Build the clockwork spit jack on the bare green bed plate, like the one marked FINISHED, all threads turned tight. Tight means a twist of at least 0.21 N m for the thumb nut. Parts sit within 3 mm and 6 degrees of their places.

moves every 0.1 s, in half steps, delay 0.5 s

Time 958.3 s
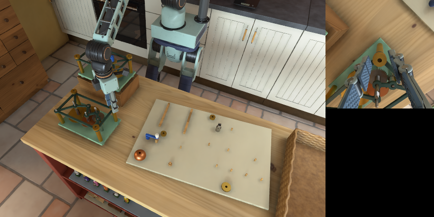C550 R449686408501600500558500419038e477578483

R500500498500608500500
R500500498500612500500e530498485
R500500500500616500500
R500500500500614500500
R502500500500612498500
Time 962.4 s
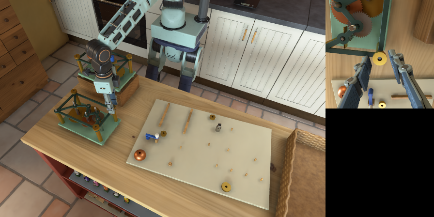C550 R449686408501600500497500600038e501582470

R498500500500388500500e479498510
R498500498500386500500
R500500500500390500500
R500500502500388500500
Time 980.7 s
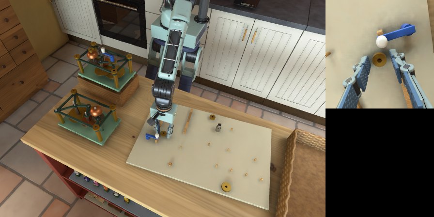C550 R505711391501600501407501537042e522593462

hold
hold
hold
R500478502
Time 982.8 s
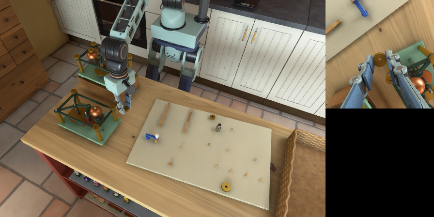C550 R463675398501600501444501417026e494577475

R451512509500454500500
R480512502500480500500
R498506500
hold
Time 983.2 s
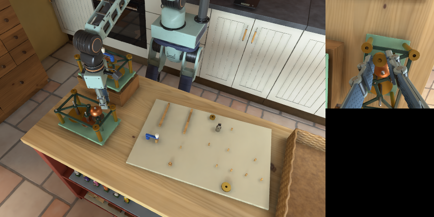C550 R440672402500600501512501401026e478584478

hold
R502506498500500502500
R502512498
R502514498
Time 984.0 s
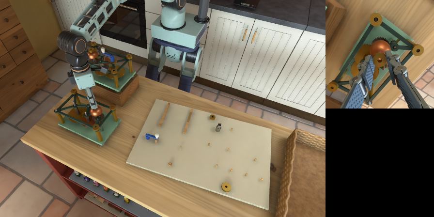C550 R431675403500600501541501409026e474588478

hold
hold
R500502500500548500500
R500502498500598500500
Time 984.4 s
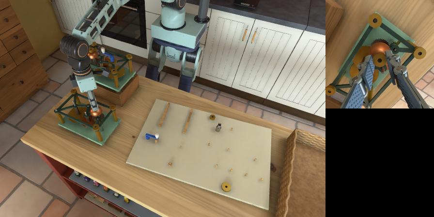C550 R432678403500600501541501409026e474589478

R500502498500614500500
R500502498500612500500
R500502498500614500500
R500502498500612500500
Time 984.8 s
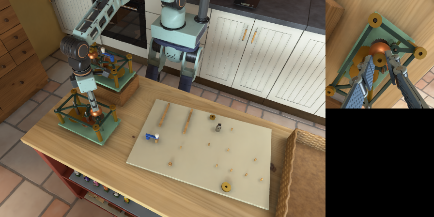C550 R432679403500600501536501407025e474589477

R500502498500612500500e519502490
R500502498500616500500
R500502498500614500500
R500502498500612500500
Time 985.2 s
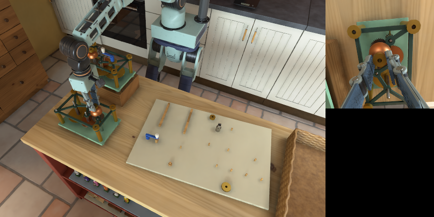C550 R431679403501600501462502407025e476590476

R500502498500614500500
R500502498500614500500
R500500498500614500500
R500500498500614500500
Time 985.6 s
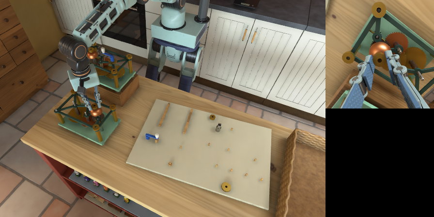C550 R431679403502600501402502479025e480590473

R502500498498614500500
R502500498498612500500
R502500498500614500500e521506488
R502500498500614500500
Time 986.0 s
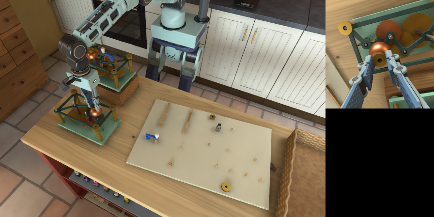C550 R431679403502600500421501562025e483591471

R502500498498616500500
R502500498498616500500
R502500498500614500500
R502500498500612500500
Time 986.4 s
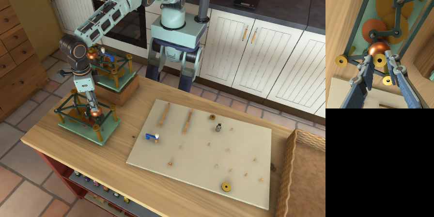C550 R431679403501600499485501599025e485590470

R502500498498614500500
R502500498500604500500
R502500498500564500500
R502500498498522500500
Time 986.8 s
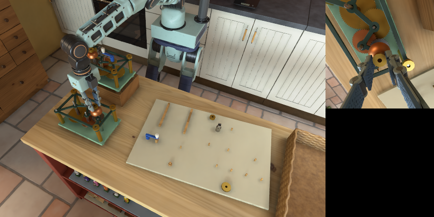C550 R431679403500600499567501574025e489592468

hold
R502500498500500500500
hold
hold
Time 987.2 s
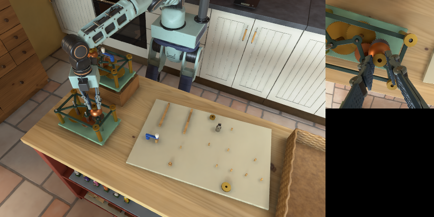C550 R431679403499600500600501493025e493594466

R502500498500490498513
R502498498500476496500
R502498498500440498500e492502499
R498498502500406500500
R500500502500390500500
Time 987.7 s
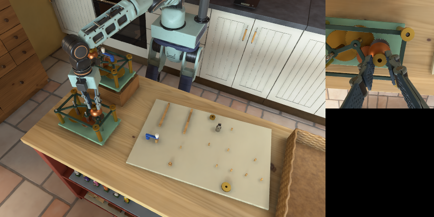C550 R431679403499600499599501489025e493594466

R498500502500386502500
R498500500500388502500
R500500500502390500500
R500500500502390500500
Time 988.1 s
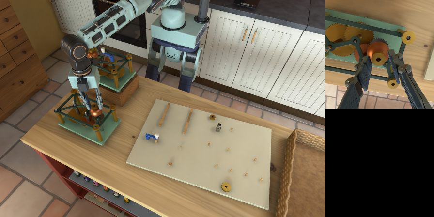C550 R432679403501600500598499521038e491594466

R500500500500386500500
R500498500498386500500
R498500502500388500500
R500500500500390500500
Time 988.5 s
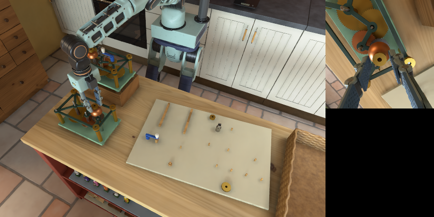C550 R431679403500600500556500583038e489592468

R500500500500388500500e491498505
R500500500500388500500
R500502500500388500500
R498500502500388502500
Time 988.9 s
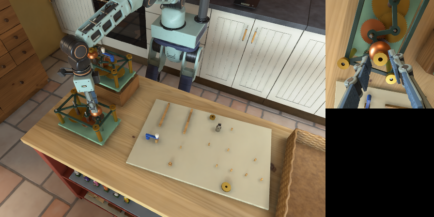C550 R431679403501600500464500593038e485590471

R500500500500388502500
R500500500500388500500
R500500500500388500500
R500500500500388500500
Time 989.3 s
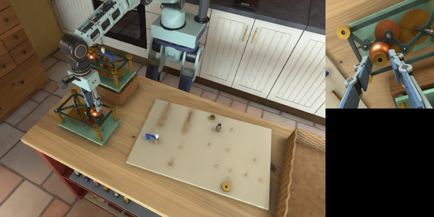C550 R432679403501600500410501543038e483590472

R500498500500388502500
R500500500500388502500
R500500500502388500500
R500500500502386500500
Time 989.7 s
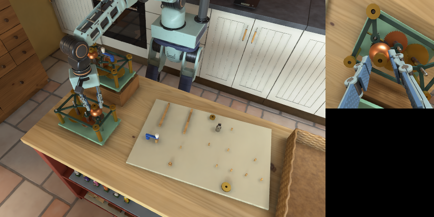C550 R431679403501600500408501461038e480589474

R500502500500396500500
R500500500500434500500
R498500500500478500500
hold
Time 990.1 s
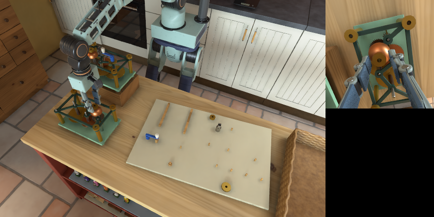C550 R431679403500600500481500402038e475589477

R500500500
R500500500500502500477
hold
R500500500500510500500
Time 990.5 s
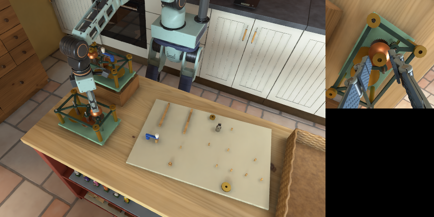C550 R431679403501600500540500408038e473589478

R502500500500548500500
R502500500500588500500
R502500500500606500500
R502500500500608500500e521498488
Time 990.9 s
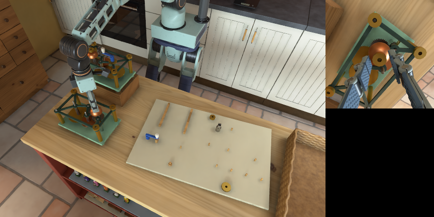C550 R431679403501600500540500408036e473589478

R502500498500612500500
R502500498500612500500
R502500498498610500500
R502500498500610500500
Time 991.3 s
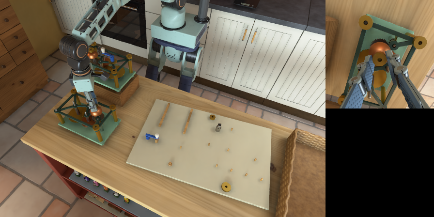C550 R431679403501600500496500400027e475589477

R502500498500610500500
R502500498500610500500
R500500498500610500500
R500500498500612500500
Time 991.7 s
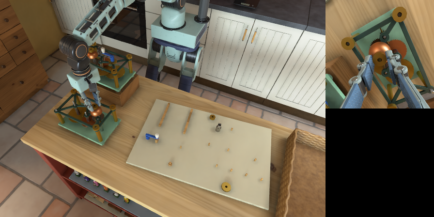C550 R431679403501600500429501430027e478589475

R500500498500610500500
R500500498500612500500
R500498498500612500500e521508488
R500498498500612500500
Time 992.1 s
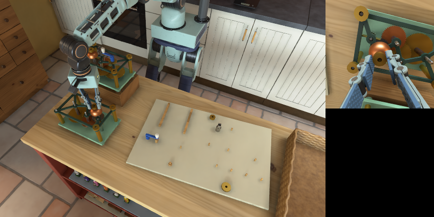C550 R431679403501600500400501507027e481589473

R500498498500610502500
R500498498500612502500
R500498498500612500500
R500498498500610500500
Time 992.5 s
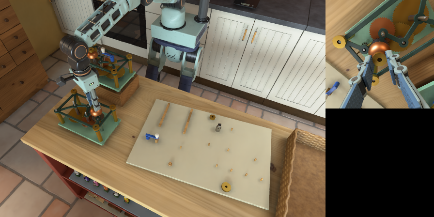C550 R431679403501600500440500580027e484590471

R500498498500610500500
R500500500500612500500
R502500500500610500500
R502500500500604500500
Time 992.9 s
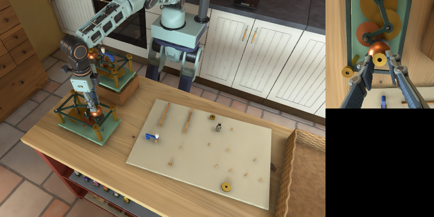C550 R431679403501600500531499595027e488592468

R502498500500564500500
hold
hold
hold
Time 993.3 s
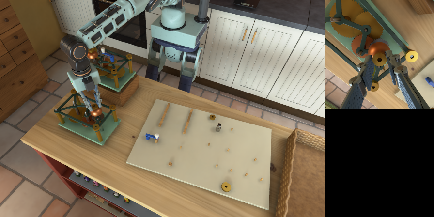C550 R431679403501600500592499539027e491594466

R502498500500492500511
R502498500500478500500
R502500500500442500500
R498502502500406500500e494496503
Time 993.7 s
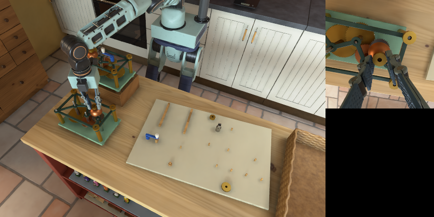C550 R431679403500600500600500501027e491594466

R498500502500390500500
R500500500500388500500
R500500500500388500500
R498500500500388500500
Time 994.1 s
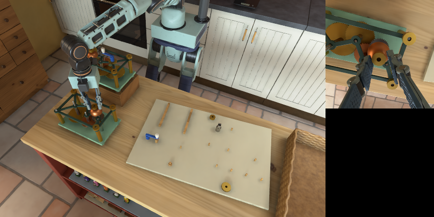C550 R432679403500600500600500509037e491594466

R498500502500388500500
R500500500500386500500
R500500500500386500500
R500500500500388502500
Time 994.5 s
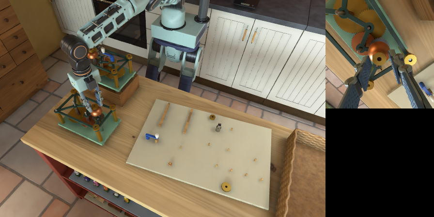C550 R432679403501600500565500576038e489593467

R500500500500390502500
R500500500500388500500
R500500500500388500500
R500500502502388500500e489500505
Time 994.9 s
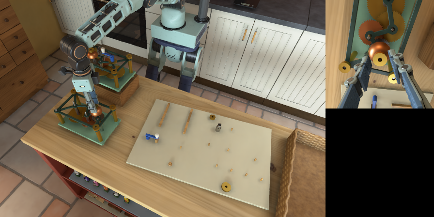C550 R431679403501600500484500599038e486591470

R500500500502388500500
R500500500500388500500
R498500500500388500500
R500498500500390500500
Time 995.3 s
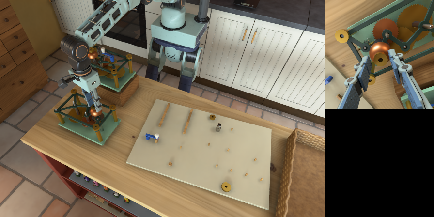C550 R431679403501600500410501543038e482589473

R500500500500388500500
R498500500500388500500
R500500500500388500500
R500500500500388500500
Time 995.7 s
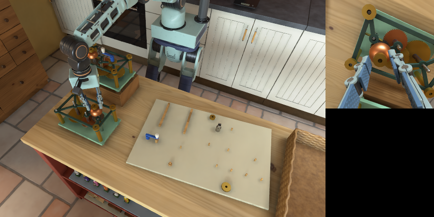C550 R431679403501600500405501469038e480589474

R500500500500388500500
R500500500500396500500
R500500500500436500500
R500500500500478500500
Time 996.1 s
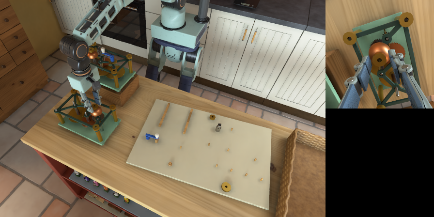C550 R431679403501600500471500404038e475589477

hold
hold
hold
R500500500500502500477
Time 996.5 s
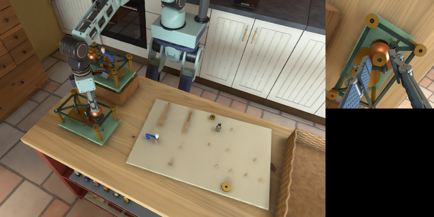C550 R431679403501600500548500412038e472589478

R500500500500510500500
R500500500500550500500
R502500500500590500500e519496490
R502500500500608500500
R502500500500614500500
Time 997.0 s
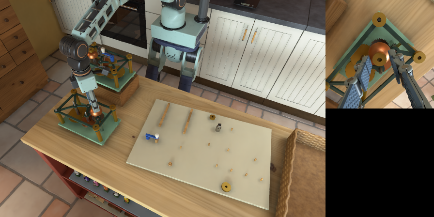C550 R431679403501600500551500414038e472589478

R502500498500614500500
R502500498500612500500
R502500498500616500500
R500500498500612500500
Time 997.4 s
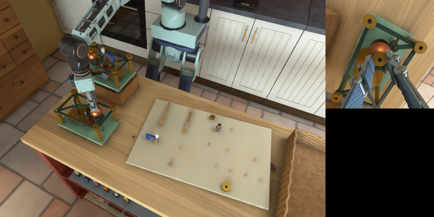C550 R431679403501600500517500401026e474589477

R500500498500612500500
R500500498500614500500
R502500498500614500500
R500500498500614500500
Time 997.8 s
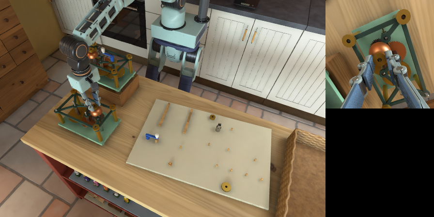C550 R431679403501600500435501424025e478589475

R500500498500614500500e522508486
R500500498500614500500
R500500498500614500500
R500500498500612500500
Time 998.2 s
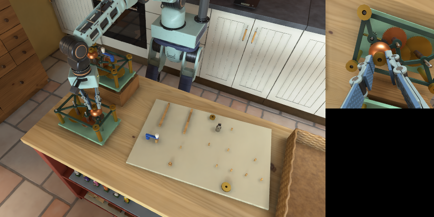C550 R431679403501600500401501511025e481589473

R500500498500614500500
R500500498500614500500
R500500498500614500500
R500500498500616500500
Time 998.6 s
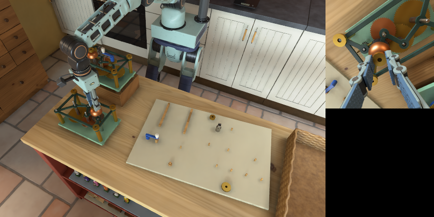C550 R431679403501600500445500583025e485591470

R500500498500612500500
R502500498500614500500
R502500498500616500500
R502500498500608500500
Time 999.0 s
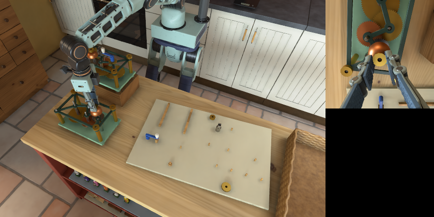C550 R431679403501600500517500599025e487592469

R502500500500566500500
hold
hold
R502500498500500500500
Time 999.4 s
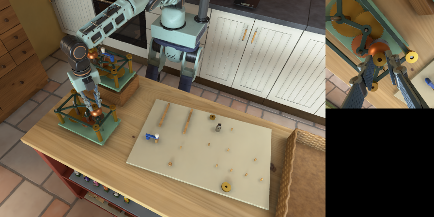C550 R431679403501600500586499551025e490593467

hold
hold
R502500500500490500513e504504496
R502500500500476500500
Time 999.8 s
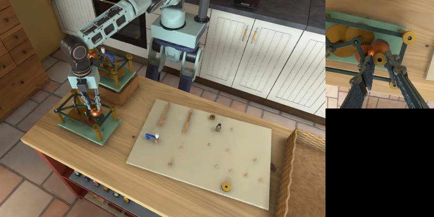C550 R431679403500600500600500501025e491594466

R502500500500442500500
R498500502500406500500
R498500502500390500500
R500500500500386500500
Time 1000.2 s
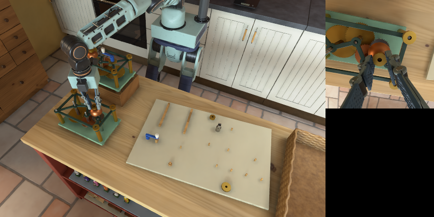C550 R431679403500600500600500501025e491594466

R500500500500386500500
R500500500500386500500
R498500502500388500500
R500500500500388500500
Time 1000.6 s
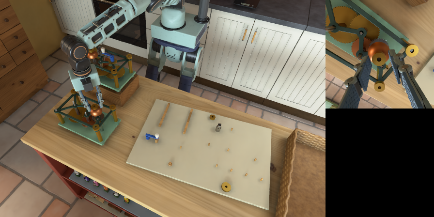C550 R431679403501600500580500560038e490593467

R500500500500388502500
R500500500500388502500e494494503
R500498500500388500500
R498500500500388500500
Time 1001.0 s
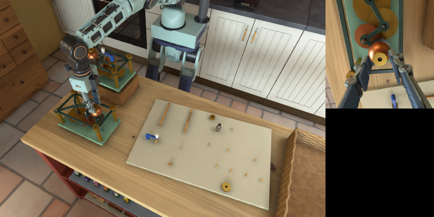C550 R431679403501600500516500599038e487592469

R498500500500390500500
R500500502502388500500
R500500500500386500500
R500500500500390500500
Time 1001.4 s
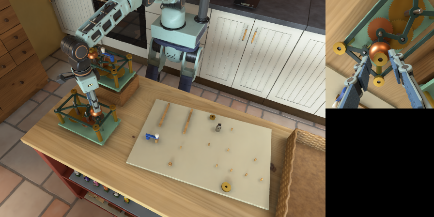C550 R432679403500600500435500576038e485590471

R500500500500390500500
R500500500500388500500
R500500500500388500500
R500500500500386502500
